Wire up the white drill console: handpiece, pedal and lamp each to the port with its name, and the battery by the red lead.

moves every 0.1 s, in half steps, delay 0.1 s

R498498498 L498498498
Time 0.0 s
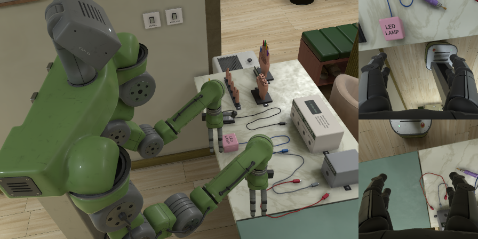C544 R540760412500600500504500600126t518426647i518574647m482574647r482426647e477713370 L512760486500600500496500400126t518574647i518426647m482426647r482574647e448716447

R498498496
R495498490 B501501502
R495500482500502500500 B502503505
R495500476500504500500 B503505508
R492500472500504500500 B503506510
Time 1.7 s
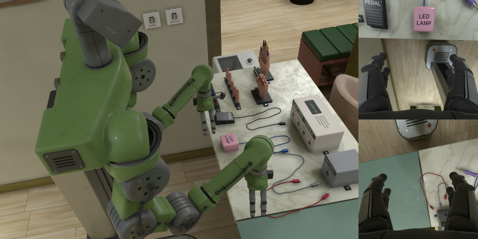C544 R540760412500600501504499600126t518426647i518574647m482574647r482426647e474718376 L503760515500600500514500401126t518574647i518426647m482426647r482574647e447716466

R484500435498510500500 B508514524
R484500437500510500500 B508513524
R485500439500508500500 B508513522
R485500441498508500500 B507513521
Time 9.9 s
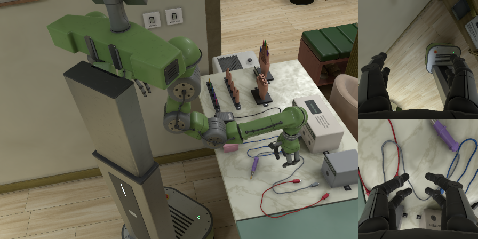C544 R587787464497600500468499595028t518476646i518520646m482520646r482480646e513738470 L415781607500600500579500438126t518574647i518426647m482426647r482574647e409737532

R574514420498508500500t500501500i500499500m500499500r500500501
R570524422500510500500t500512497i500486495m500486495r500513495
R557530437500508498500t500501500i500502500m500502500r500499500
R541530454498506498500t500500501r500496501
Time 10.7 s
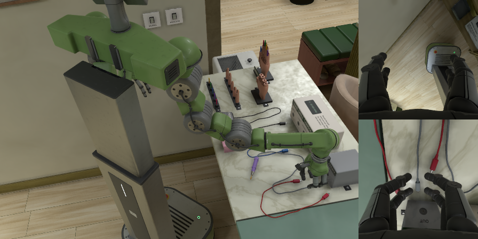C544 R605796445496600499475500597026t518479647i518521647m482521647r482480646e532734462 L415781607500600500579500438126t518574647i518426647m482426647r482574647e409737532

hold
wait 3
R496496500
hold
R496498500
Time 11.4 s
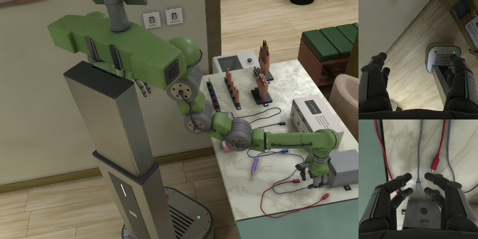C544 R605796445497600499475500597026t518479647i518521647m482521647r482480646e532735462 L415781607500600500579500438126t518574647i518426647m482426647r482574647e409737532

hold
hold
R498518498500506498500
R498536496500508498500
R498540496502508498500
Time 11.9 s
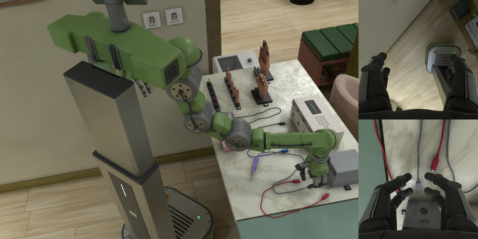C544 R605797445497600499476500597026t518479647i518521647m482521647r482480646e531735462 L415781607500600500579500438126t518574647i518426647m482426647r482574647e409737532

R500528496500506498500
R500514498
hold
hold
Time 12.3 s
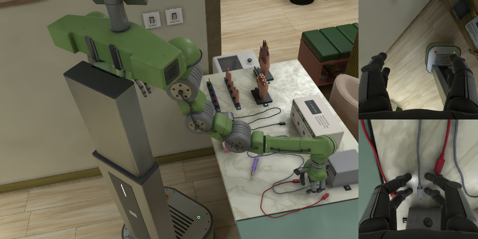C544 R605803444498600499480500598026t518479647i518521647m482521647r482480646e531737461 L415781607500600500579500438126t518574647i518426647m482426647r482574647e409737532

R496500500
Rt500503500i500497500m500498500r500502500
Rt500505500i500495500m500495500r500504500
Rt500505500i500495500r500505500
Rt500505500i500495500m500495500r500505500
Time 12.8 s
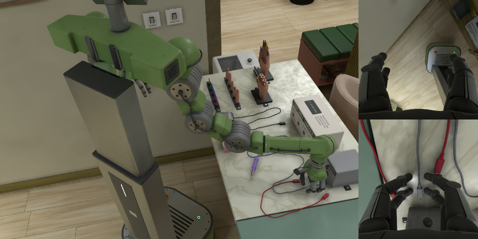C544 R605803444498600499480500598021t518482647i518519647m482520646r482481646e531737462 L415781607500600500579500438126t518574647i518426647m482426647r482574647e409737532

Rt500505500i500495500m500495500r500505500
Rt500505500i500495500m500495500r500505500
Rt500505500i500494500m500495500r500505500
Rt500505500i500494500m500495500r500505500
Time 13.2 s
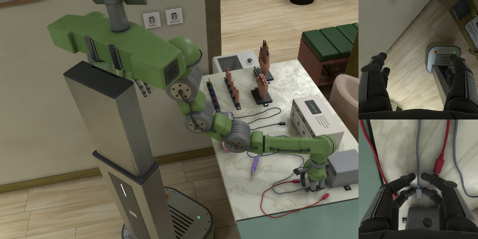C544 R605803444498600499480500598008t518488647i518513647m482515647r482487647e531737462 L415781607500600500579500438126t518574647i518426647m482426647r482574647e409737532

Rt500505500i500494500m500500499r500500499
Rt500503500i500497499m500498499r500502499
Rt500508496i500487494m500484494r500515494
Rt500519489i500472483m500469485r500531484
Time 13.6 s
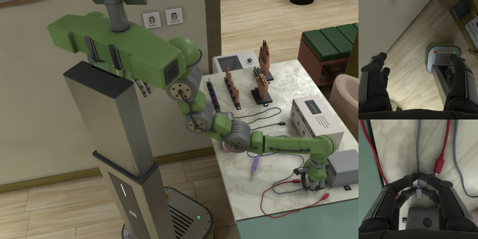C544 R605803444498600499480500598000t518493647i518508647m482515647r482488647e531737462 L415781607500600500579500438126t518574647i518426647m482426647r482574647e409737532

Rt500528481i500461470m500457472r500542471
Ri500461470m500458471r500542470
hold
hold
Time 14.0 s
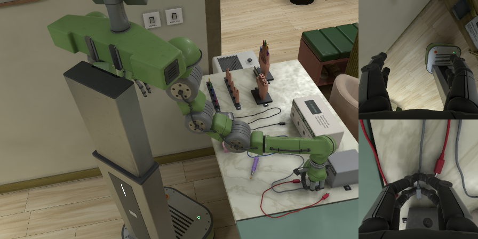C544 R605803444498600499480500598000t518496645i518506646m482512646r482490646e531737462 L415781607500600500579500438126t518574647i518426647m482426647r482574647e409737532

R498474506
R497448514500502500500
R496428530500504500500
R493426550
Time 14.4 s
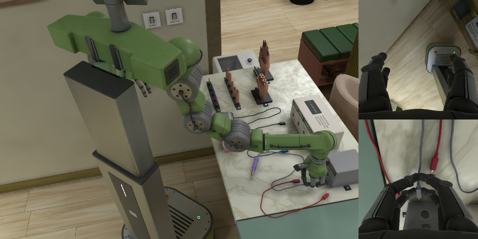C544 R605797446498600499481500598000t518496645i518506646m482512646r482490646e531736462 L415781607500600500579500438126t518574647i518426647m482426647r482574647e409737532

R492446577500506500500
R489474595500506502500
R488496605502506502500
R490500605502506500500
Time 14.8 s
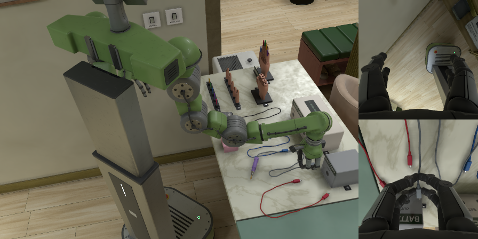C544 R603788465498600499485500599000t518496645i518506646m482512646r482490646e528735470 L415781607500600500579500438126t518574647i518426647m482426647r482574647e409737532

R488502605502506500500
R488500603500506500500
R488500603500506500500
R488500605502506500500
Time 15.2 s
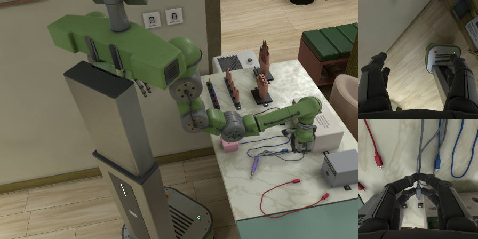C544 R601789487498600499490501599000t518496645i518506646m482512646r482490646e527737477 L415781607500600500579500438126t518574647i518426647m482426647r482574647e409737532

R490500605502506500500
R489504599
R496512578502504500500
R501522552
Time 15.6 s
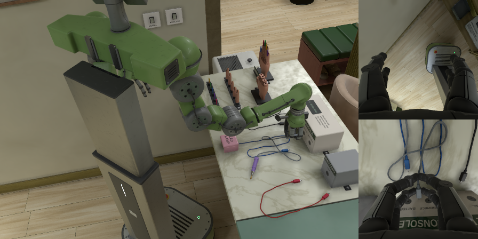C544 R600790506498600499493501600000t518496645i518506646m482512646r482490646e528737483 L415781607500600500579500438126t518574647i518426647m482426647r482574647e409737532

R505522526
R504518508
R502512500
hold
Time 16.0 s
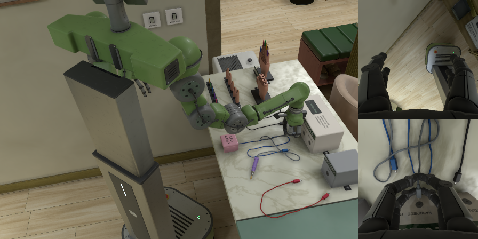C544 R601794511497600500494500600000t518496645i518506646m482512646r482490646e529737486 L415781607500600500579500438126t518574647i518426647m482426647r482574647e409737532

R500500498
hold
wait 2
R506498498500496496500
R514500497500492492500
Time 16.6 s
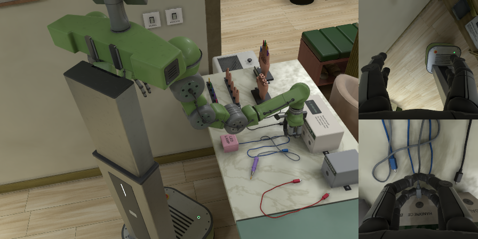C544 R601795511498600500494500600000t518496645i518506646m482512646r482490646e530737486 L415781607500600500579500438126t518574647i518426647m482426647r482574647e409737532

R516500499
R514498499
R512496499
R510498501
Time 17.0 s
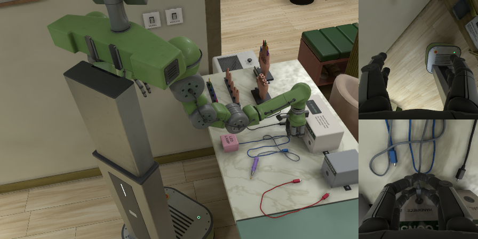C544 R605795511501600500490500600000t518496645i518506646m482512646r482490646e531737486 L415781607500600500579500438126t518574647i518426647m482426647r482574647e409737532

R510498501
R512496501
R514494499
R516496501
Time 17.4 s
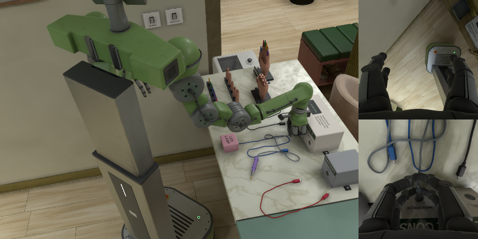C544 R607795511500600500490500600000t518496645i518506646m482512646r482489646e533735487 L415781607500600500579500438126t518574647i518426647m482426647r482574647e409737532

R520494501
R522494501
hold
Rr500542471
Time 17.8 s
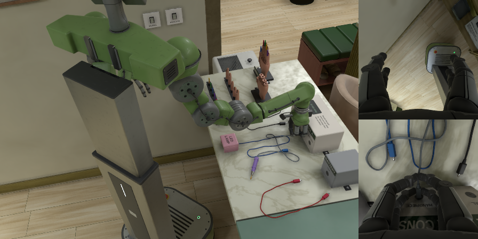C544 R608795511500600500491500600000t518496645i518506646m482511646r482489646e535734487 L414781607500600500579500438126t518574647i518426647m482426647r482574647e409737532

hold
hold
R508496500
R502496498
R498498498
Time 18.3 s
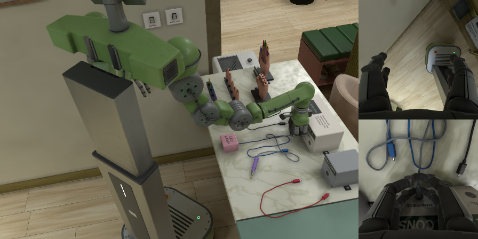C544 R608795511501600500490500600000t518496645i518506646m482512646r482489646e534734487 L415781607500600500579500438126t518574647i518426647m482426647r482574647e409737532

R494498498
R494498498
R494498498
hold
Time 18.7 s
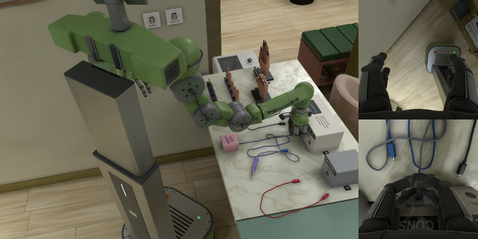C544 R608795511501600500490500600000t518496645i518506646m482512646r482490646e533735487 L415781607500600500579500438126t518574647i518426647m482426647r482574647e409737532

hold
R496496498
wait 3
R496498500t500524484i500463473m500461474r500540473
Rt500512492i500478486m500475486r500525486
Rt500493499i500502497m500497497r500502497
Rt500484501i500515500m500509500r500490500
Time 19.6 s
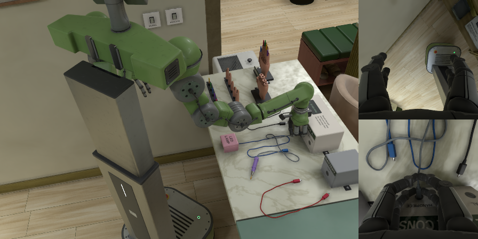C544 R608795511501600500490500600000t518495645i518505645m482512646r482489646e533735487 L415781607500600500579500438126t518574647i518426647m482426647r482574647e409737532

Rt500484502i500517502m500510501r500489501
Rt500490502i500513503m500510501r500489501
Ri500505501m500504501r500496501
hold
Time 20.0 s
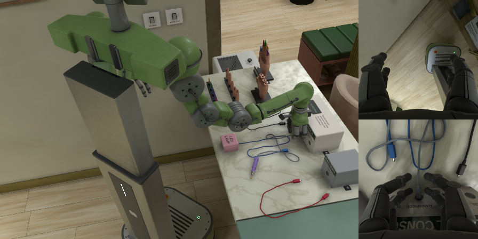C544 R607795511501600500490500600025t518479647i518520647m482522647r482478647e533735487 L415781607500600500579500438126t518574647i518426647m482426647r482574647e409737532

R492490498m500499500r500501500
R476472497
R461462512500502500500m500499500
R453476547500508502500
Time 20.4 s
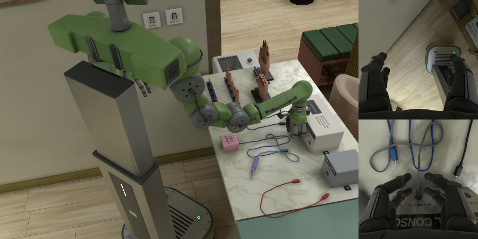C544 R603790512501600500491500600026t518479647i518521646m482522647r482478647e530736487 L415781607500600500579500438126t518574647i518426647m482426647r482574647e409737532

R452498581500510504500
R461516598500510506500
R471524596500510504500
R478524579500508504500
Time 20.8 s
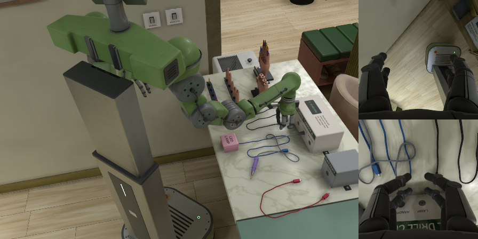C544 R595792530498600500498500600026t518479647i518521646m482521647r482478647e529736494 L415781607500600500579500438126t518574647i518426647m482426647r482574647e409737532

R483518555500506502500
R488508533502504502500
R493502516
hold
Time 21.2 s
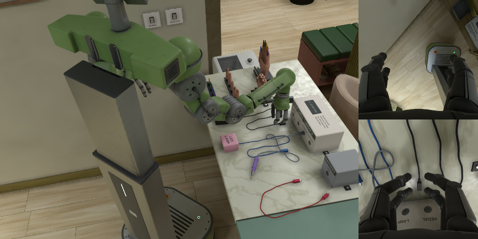C544 R593795539497600500501500600026t518479647i518521646m482521647r482478647e529735498 L415781607500600500579500438126t518574647i518426647m482426647r482574647e409737532

hold
hold
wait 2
R500498496
hold
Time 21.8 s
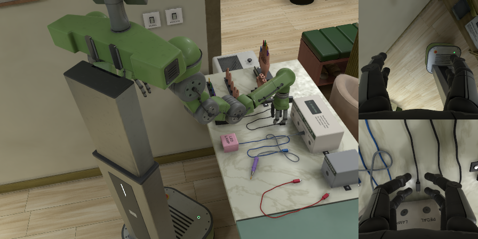C544 R593795539497600500501500600026t518479647i518521646m482521647r482478647e529735498 L415781607500600500579500438126t518574647i518426647m482426647r482574647e409737532

hold
hold
R500520498
R502538498500500498500
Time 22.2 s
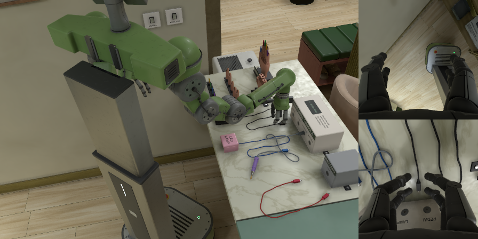C544 R593796539497600500501500600026t518479647i518521646m482521647r482478647e529735498 L415781607500600500579500438126t518574647i518426647m482426647r482574647e409737532

R502540498
R502528498
R500514498
hold
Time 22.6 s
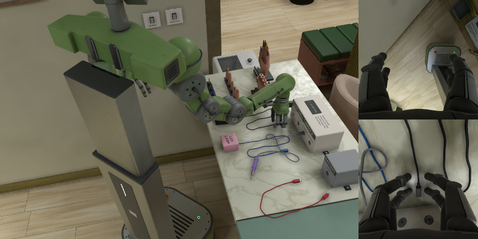C544 R594803538497600500501500600026t518479647i518521646m482521647r482478647e530736498 L415781607500600500579500438126t518574647i518426647m482426647r482574647e409737532

R498500498
hold
Rt500503500i500498500m500497500r500503500
Rt500505500i500495500m500495500r500505500
Rt500505500m500495500r500505500
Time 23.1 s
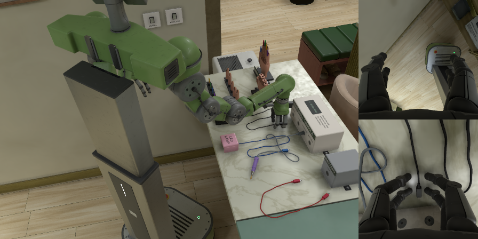C544 R594803538498600500501500600025t518479647i518521646m482521647r482479647e530736498 L415781607500600500579500438126t518574647i518426647m482426647r482574647e409737532

Rt500505500i500495500m500495500r500505500
Rt500505500i500495500m500495500r500505500
Rt500505500i500495500m500495500r500505500
Rt500505500i500495500m500495500r500505500
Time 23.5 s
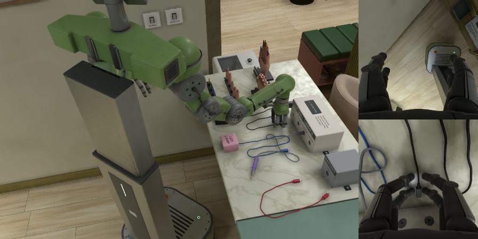C544 R594803538498600500501500600012t518486647i518515647m482516647r482485647e530736498 L415781607500600500579500438126t518574647i518426647m482426647r482574647e409737532

Rt500505500i500495500m500494500r500505500
Rt500505500i500495500m500499500r500501500
Rt500505500i500495500r500500499
Rt500505500i500495500m500500499
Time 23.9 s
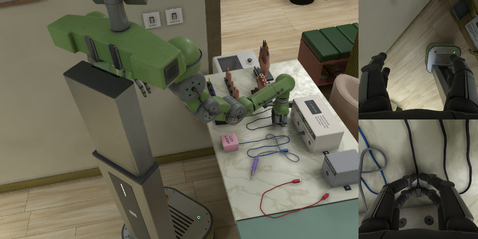C544 R594803538498600500501500600000t518492647i518509647m482513648r482487648e530736498 L415781607500600500579500438126t518574647i518426647m482426647r482574647e409737532

Rt500506499i500494499
Rt500506499i500493499
Rt500507497i500490496m500492497r500508497
Rt500519489i500474485m500475488r500525488
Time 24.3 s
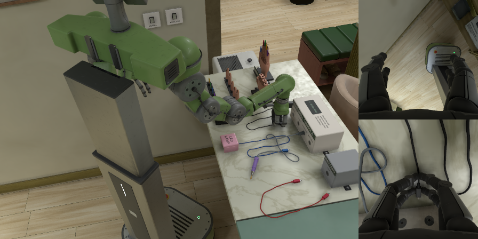C544 R594803538498600500501500600000t518495648i518507648m482514647r482486647e530736498 L415781607500600500579500438126t518574647i518426647m482426647r482574647e409737532

Rt500529481i500460471m500462476r500538476
Rt500531478i500457466m500458471r500541472
hold
R498496498
R500474498500492498500m500460472
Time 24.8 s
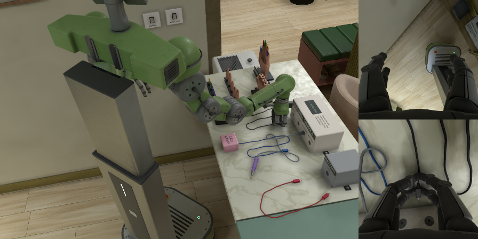C544 R594803538497600500501500600000t518497647i518507648m482511646r482489646e530736498 L415781607500600500579500438126t518574647i518426647m482426647r482574647e409737532

R502454500500484498500
R505450510500480498500
R507462518500480498500
R513480517500486498500
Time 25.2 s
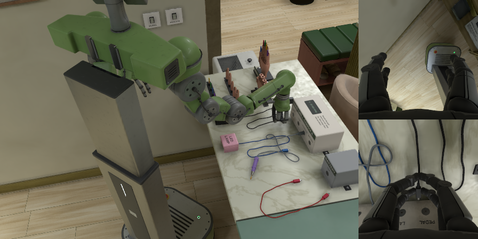C544 R594797539499600500492500600000t518497647i518507648m482511646r482489646e530735498 L415781607500600500579500438126t518574647i518426647m482426647r482574647e409737532

R515494511500492500500
R510502503
R506500500
hold
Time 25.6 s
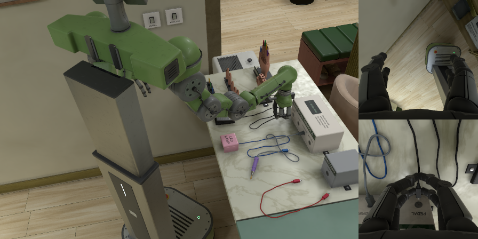C544 R597795542499600499485500599000t518497647i518507648m482511646r482489646e533732501 L415781607500600500579500438126t518574647i518426647m482426647r482574647e409737532

hold
hold
hold
R498500500
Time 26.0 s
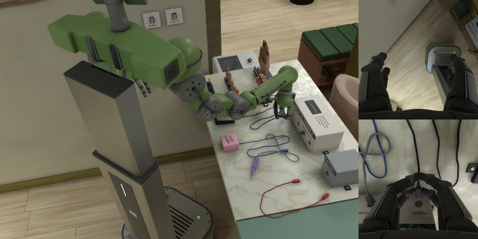C544 R598794542499600500485500599000t518497647i518507648m482511646r482489646e533732501 L415781607500600500579500438126t518574647i518426647m482426647r482574647e409737532

R504500502
R514500503500504504500
R518498503500504506500
R516498501
